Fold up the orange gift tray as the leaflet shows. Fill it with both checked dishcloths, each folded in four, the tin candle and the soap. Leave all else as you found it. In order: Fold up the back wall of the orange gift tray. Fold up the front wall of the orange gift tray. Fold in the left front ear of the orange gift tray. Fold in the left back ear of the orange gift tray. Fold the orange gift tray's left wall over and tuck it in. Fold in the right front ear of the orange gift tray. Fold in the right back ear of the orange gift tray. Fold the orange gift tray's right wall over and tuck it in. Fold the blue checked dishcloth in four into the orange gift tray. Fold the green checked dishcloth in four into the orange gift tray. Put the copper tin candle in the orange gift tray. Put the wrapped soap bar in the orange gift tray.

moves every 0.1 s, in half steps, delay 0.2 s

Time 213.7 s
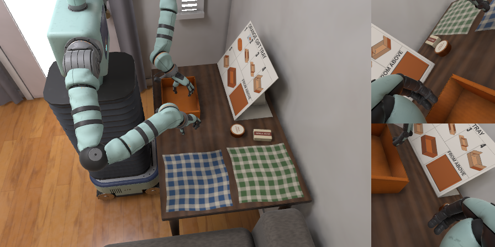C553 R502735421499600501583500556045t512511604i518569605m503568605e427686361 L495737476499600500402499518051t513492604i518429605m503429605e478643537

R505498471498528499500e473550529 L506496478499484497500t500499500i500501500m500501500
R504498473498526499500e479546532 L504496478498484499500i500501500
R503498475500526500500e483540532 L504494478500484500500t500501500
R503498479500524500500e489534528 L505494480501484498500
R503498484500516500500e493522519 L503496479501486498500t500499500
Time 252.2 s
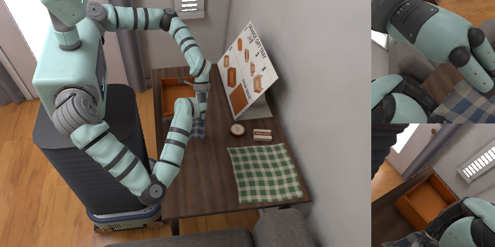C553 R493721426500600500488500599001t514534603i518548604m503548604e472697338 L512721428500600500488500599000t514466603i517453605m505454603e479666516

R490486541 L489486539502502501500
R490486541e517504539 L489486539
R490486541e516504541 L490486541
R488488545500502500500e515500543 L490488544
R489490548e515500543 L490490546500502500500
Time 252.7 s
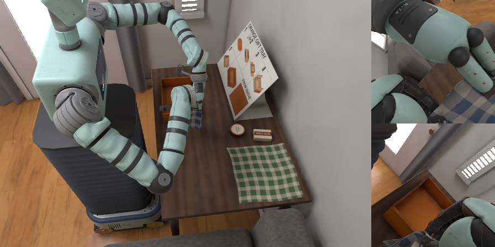C553 R491718436500600500489500599001t514534603i518548604m503548604e477696347 L509718439500600500489500599000t514466603i517453605m505454603e476664526

R491492549e515500544 L489492548
R491494549e512502545 L491494549
R492494549e510502549 L492496549
R493496552 L493498552
R494498555 L494498555
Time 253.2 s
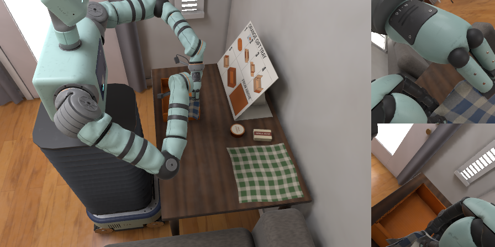C553 R489716448500600499490501600001t513534603i518548604m504548604e482696359 L507716450500600500490500600000t514466603i517453605m505454603e469662536

R495498557 L496500556
R495500557 L498500556
R495498557 L497500558
R496498556 L496500556
R498500556e508480548 L496500556
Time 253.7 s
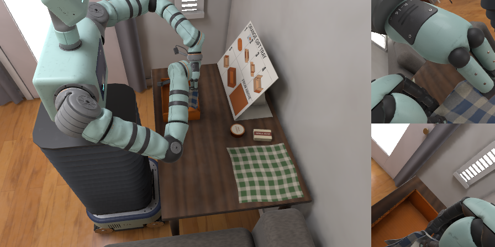C553 R488716464500600499490501599001t513534603i518548604m504548604e484695374 L506716466500600500490500600000t514466603i517453605m505454603e461661546

R498502556e507476547 L498500556
R499502555 L498502556
R498504556 L497504558
R497508558504502500500 L497508558502500501500
R496516560 L498516561504500500500
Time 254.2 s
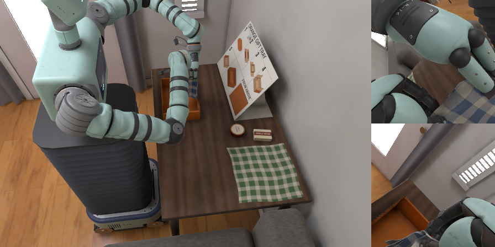C553 R487717480499600499490501600001t513534603i518548604m504548604e485691389 L506717482500600500490500600000t514466603i517453605m505454603e452660553

R497524558505500498500e485494551 L497526558506500501500
R497530545505500498500e493490534 L497532545
R498536528507500499500e498492519 L498536528504500500500
R497546512507500499500e501498503 L499546513507500499500
R497554496507500499500e502504492 L496554498506500501500
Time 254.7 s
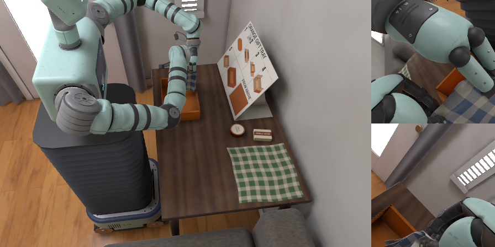C553 R487724498499600501491499600001t513534603i518548604m504548604e482689402 L506724500499600502491498600000t514466603i517453605m505454603e445661557

R496548485506500501500e500512482 L493546486506500501500
R494536475 L491534476
R492528456 L489528457
R489522444 L489522444
R489522444494500499500 L489520442494500499500
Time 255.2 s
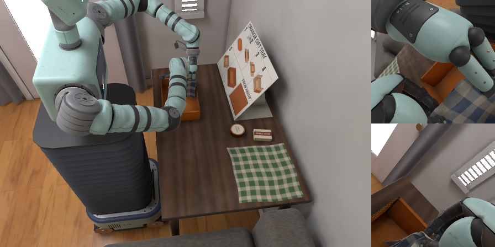C553 R486736498499600506490494599001t513534603i518548604m504548604e482691399 L505736500499600507491493599000t514466603i517453605m505454603e447668555

R490522451487500499500 L492522452487500499500
R493514472 L494514475
L495502491496500498500
Li499520490
L498496499
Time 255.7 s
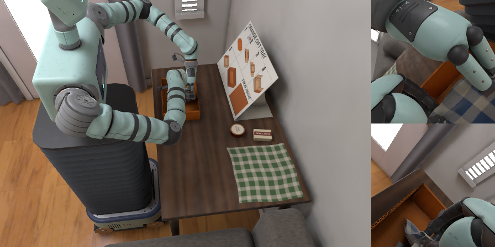C553 R484743485500600501491499600001t513534603i518548604m504548604e482695389 L503743487499600502491498600000t514466603i517453605m505454603e449674551

hold
hold
R499496497 L500496496m499508497
R500496496 L498496495
L498496495
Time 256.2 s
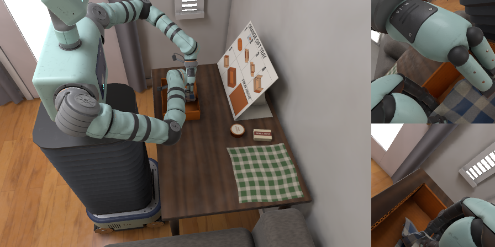C553 R484743485500600501491499600001t513534603i518548604m504548604e482694389 L503743487500600501491499600000t514466603i518453605m505454604e449674551

Lt503472485e505494498
Lm501508496
hold
hold
hold
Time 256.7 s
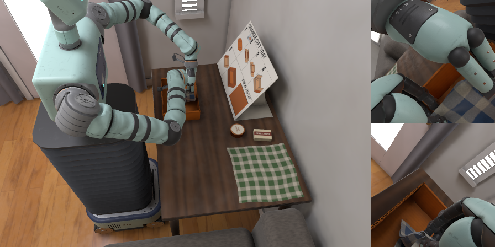C553 R484743484500600501491499600001t513534603i518548604m504548604e483694388 L503743486500600501491499600000t514466604i518453605m503455604e450674551

R493510481491500500500 L495512482492500498500
R492524465483500499500 L492524465483500499500
R494528462479500497500 L492528461481500498500
R493528464479500497500 L494528466481500498500
R493526468481500498500t503527486 L494526471481500498500
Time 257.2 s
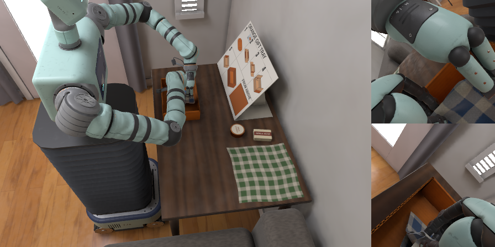C553 R483747480501600493491507599001t513534603i518548604m504548604e483694387 L502747482500600493491507599000t514466604i518453605m504455604e449678550

R496524471482500500500 L494524471481500498500
R496524476482500500500m500491496 L495524473484500497500
R495522478483500499500i499481491 L496524476484500497500i498521490
R497520479484500497500 L496522480484498497500
R496520480484500497500t504527485m501491496 L495520482486498498500
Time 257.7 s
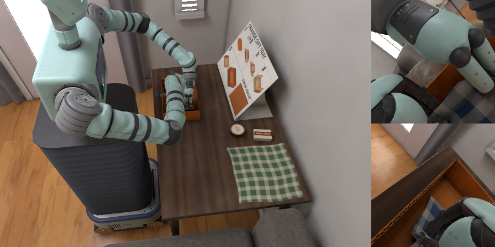C553 R482755472502597475491525596001t513534603i518548604m503548604e483694388 L501755474502597476491524597000t514466604i518453605m504455604e446689545

R497518483486500498500 L495518482487500499500t503471484
R498514486487500499500 L498516486487500499500
R498508490 L497508492
hold
hold
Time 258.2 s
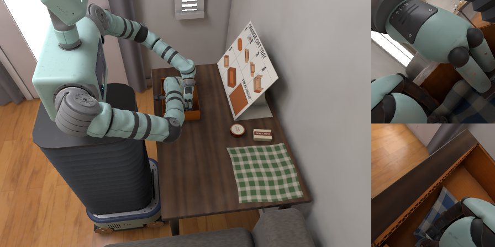C553 R482760467504593463491537592001t512534603i515548604m503547604e483693391 L501760469503593463491537593000t514466604i517453605m504455604e442699540

L499500497
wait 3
R498498499
hold
R498498499
hold
hold
Rt504525487i501482492m501493496
Rt503521490i501485494m501494497 Lt502478490i500516493m500506498
Rt503519492i501487495m501495498 Lt500493497i500506497m500499500
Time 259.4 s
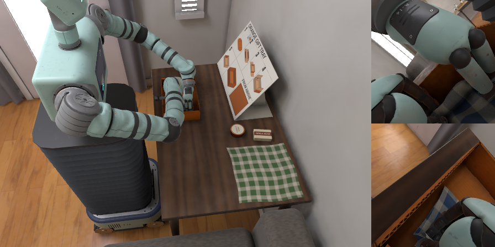C553 R482761467504593463491537592001t512534603i515548604m503547604e482694391 L501760469504593463491537593000t514466604i517453605m504455604e442699539

R498496499t501514495i500490497m500496499 L498496499t499504501i501498500m500496501
Rt501504499i501497499m500499500 Lt500505501i502497500m500495501
Rt499496500i500501500m500502500 Lt499506501m500496501
Rt499496500i500502500m500502500 Lm500498500
Rt499496500 Lt500503500
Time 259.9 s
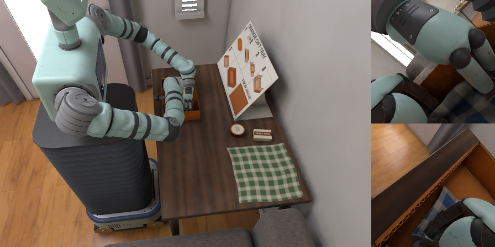C553 R482760467504593463491537592002t513533604i518548605m504548605e482694391 L501760469503593463491537593004t513468604i517452605m504452605e442699540

Rt500495501i500504501m500503501 Lt500504500i500498500m500498500
R498496499i500503500 L498496499t500504500
R498494499t500497500i500503500m500503500 L500494500t500505500i500497500m500497500
R498492499t500497500i500504500m500504500 L500492500t500506500i500496500m500497500
R498492499t500499500i500502501m500502500 L498490499
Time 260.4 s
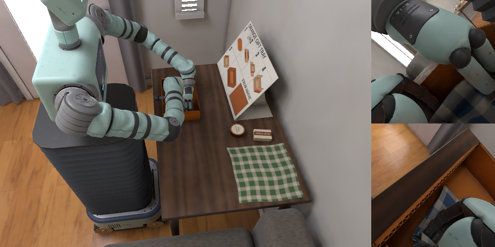C553 R482760467504593463491538592012t513526605i518551605m504551606e482694391 L501760469503593463491537593013t512474604i518449605m504448605e442699540

R498488499502500501500t500495500i500505500m500505500 L498488499t500504500i500495500m500495500
R498482499t500498500i500502500m500502500 L498482499503500499500t500501500i500497500m500497500
R498470499506500501500t500494500i500505500m500506500 L498470499508500502500t500503500i500495500m500495500
R498458499513500501500t500498500i500501500m500502500 L497458501513500501500t500501500i500497500m500497500
R498450499515502500500t500495500i500505500m500505500 L498450499513498501500t500504500i500496500m500496500e519452525
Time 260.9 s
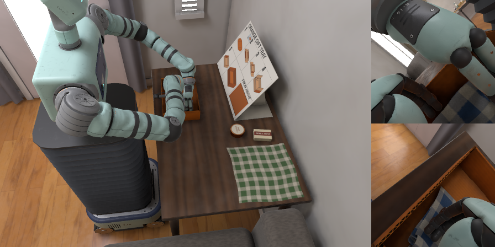C553 R482758467503593463491537593021t512523605i518556605m504556605e483693391 L501758469504593464491536593023t512479604i518443605m503443605e442697541

R501448494515506500500t500499500i500501500m500501500 L498450499513496501500m500497500
R500452485515510500500t500496500i500504500m500504500 L499456502513492501500
R499460473515512500500t500498500i500501500m500501500 L499464502510488502500
R500466462515514500500t500496500i500503500m500503500 L501472503510486502500
R500472453513514500500t501498500m500501500 L501476503510486502500
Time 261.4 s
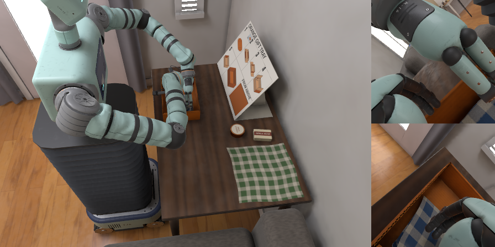C553 R482746467502597476495524597029t512519605i518560605m504560605e487690382 L501746471503597476487525596032t512483604i518439605m503439605e446685547

R500476447511512501500t501497500i500503500m500502500 L501480503508488502500
R501482445511510501500 L501484503508490502500
R502486448511510501500m500502500 L501488503506490501500
R501490450509510500500t500499500 L501492503504490502500
R499494469
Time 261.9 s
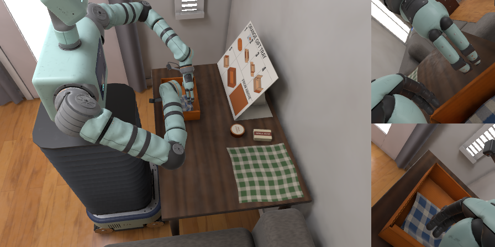C553 R482739454500599490508510599036t513515605i518564605m503563605e486691364 L501741472504599485474516595032t512483604i518439605m503438605e448677550

L499496497502498501500
L498498499
hold
hold
hold
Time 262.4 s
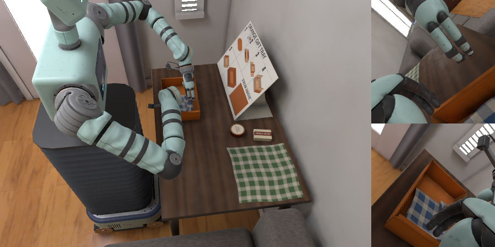C553 R483738448499600493511507599038t513514605i518564605m503565605e484691355 L502740473504599487470514594032t512483604i518439605m503438605e449675551

R503494493500502500500 L493500506503500499500
R508492488502506501500i500501500 L486504511t501500500
R510490487502506501500 L482506514504498502500
R511490485501506498500t500499500 L483508517504496502500
R511490485501508498500 L483510517504496502500
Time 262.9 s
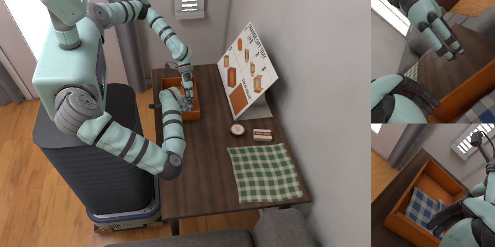C553 R484737447499600493513507599038t513514605i518564605m503565605e484691354 L500741474504599488470513595032t512483604i518439605m503438605e447675552

R512490484500508500500m500501500 L482512516504496502500t500499500
R515488483500508500500 L482514516504498500500m500501500
R515488483501510498500 L480514515504498502500
R515488483503510499500 L480516515505496503500e493496506
R516486481503510499500t500499500i500501500 L481520513505496503500e496498505
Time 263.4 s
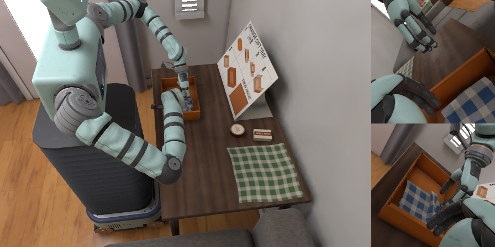C553 R488735444499600494520507598039t513513605i518565605m503565605e484689350 L496745479503600491467509594032t513483604i518439605m503438605e444675554

R516486479500510500500 L480520510505496503500i500501500
R516486479500510500500m500501500 L480522510506498501500
R516486481501510498500 L480524510506500501500
R516488481501510498500t500499500 L481528509505500503500
R518486480503510499500 L489530506505500503500
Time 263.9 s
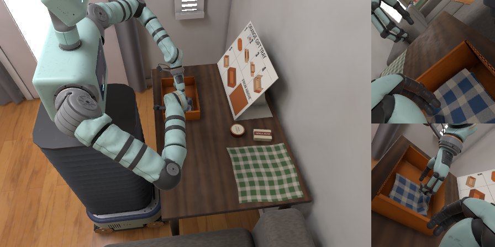C553 R493732438499600495531505595040t513513605i518566605m503566605e483687345 L490752483501600497464503593031t513482604i518439605m503439605e441675556

R518486480502510501500i500501500 L500526504
R518486480500510500500 L515516505
R518486480501512498500t500499500m500501500 L529506505
R516486479501512498500 L536498503
R516486479501510498500i500501500 L536496503
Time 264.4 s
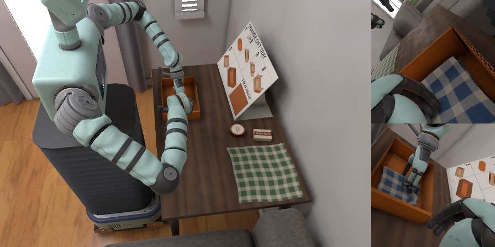C553 R499729433499600496540504592042t513512605i518566605m503566605e482684340 L491759485500600500464500593030t513482604i518440605m503439605e441678554

R516486479503510499500 L534496503
R516486481502510501500 L533492504
R516486481500510500500 L530486503
R517488482501510498500t500499500m500501500 L524480500
R515488483501510498500 L516474499503496499500
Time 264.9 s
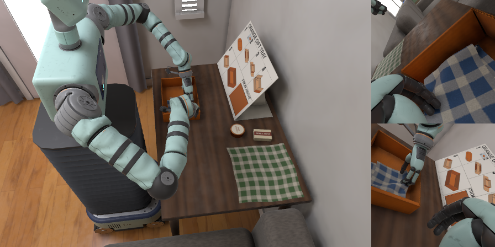C553 R504725428499600498549502587043t513511605i518567605m503567605e481681336 L501758487500600500464500593030t513482604i518440605m503439605e446679551

R515488483500508500500i500501500 L508470497502494501500
R515488483500508500500 L504470497500494500500
R512488484501508498500 L503470495500492500500
R510488487503508499500 L500470496500492500500
R510490487502508501500 L500472496500492500500
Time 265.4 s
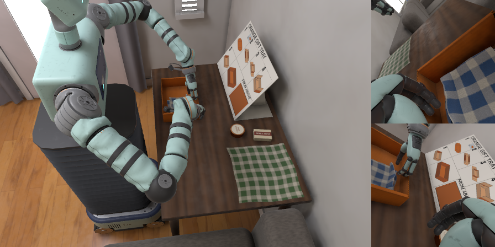C553 R508723423499600499556502583045t513511605i518568605m503568605e480679332 L505752486500600500460500592030t513482604i518440605m503439605e448676551

R510490487500506500500 L500474496500494500500
R508490488501506498500 L498476495500494500500
R503494493 L499484497
L498492499
L498496499
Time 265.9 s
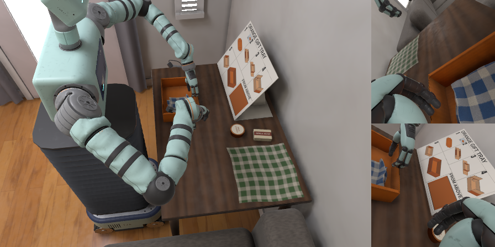C553 R511721420500600500561500579045t513511605i518568605m503568605e479677330 L505746485499600500454499589030t513482604i518440605m503439605e448672553

hold
R501496498500502500500 L499496497t500501500i500499500m500499500
R511494485500508500500 L503484495500494500500
R523490473500514500500 L507472490500488500500t500502500i500497500m500498500
R530488468500518500500 L509466485501484498500m500498500
R536488466500520500500 L512462484501482498500t500503500i500497500m500497500
